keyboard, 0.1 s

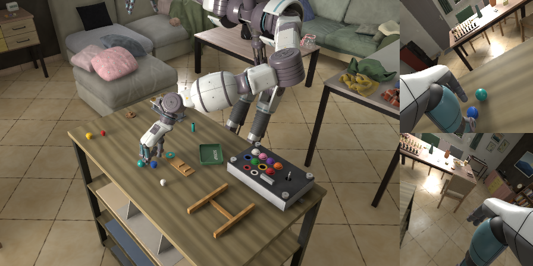R -309 550 1866, 1 100 0, -97 1 -25, 119, tips 21 -14 152, 30 130 154, 6 130 155. L -191 910 1054, -1 100 0, 68 0 73, 23, tips 22 -28 153, 22 -88 155, 9 -54 93. Base. Camera 1862, 0 60 80, 100 0 0

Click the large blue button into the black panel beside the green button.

L> f2 s1
